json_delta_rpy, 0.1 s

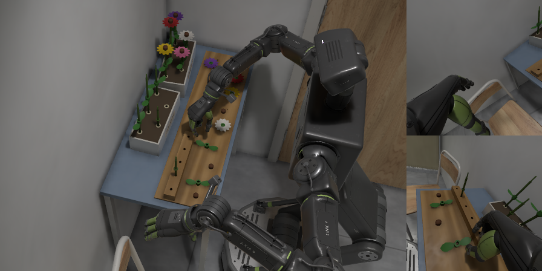R 424 -84 840, -18 17 -97, 73 69 -1, 17, tips 14 24 124, 15 69 126, 7 43 74, -10 40 66, -21 39 59. L 382 448 1071, 0 0 -100, -100 0 0, 96, tips 15 12 123, 21 -106 124, 4 -106 125, -13 -107 122, -28 -104 102. Base. Camera 221 992 2254, 11 -60 -80, -97 -25 5

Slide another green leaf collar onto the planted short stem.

{"right": {"position": {"x": -4.2, "y": -0.2, "z": -5.4}, "rotation": {"roll": 0.0, "pitch": 0.2, "yaw": 2.1}}}
